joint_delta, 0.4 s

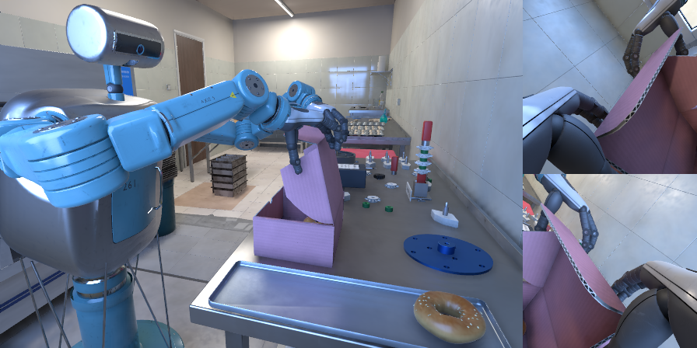R joints 108 37 -77 101 66 -47 36, 641 -39 247, 29 32 -90, 72 55 42, 87, tips 13 -5 124, 21 97 125, 4 97 125. L joints 86 37 -39 84 87 -65 -15, 666 150 246, 21 -37 -90, -58 69 -42, 88, tips 13 6 124, 21 -96 125, 4 -97 125. Torso joints 158. Base. Camera 666 -702 380, -21 94 -26, 98 21 -2

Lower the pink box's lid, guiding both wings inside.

R403552502698172489664498t505503501i500500500m500499500 L325605556723448670487496t503495501i500499501m500500501 B500500500
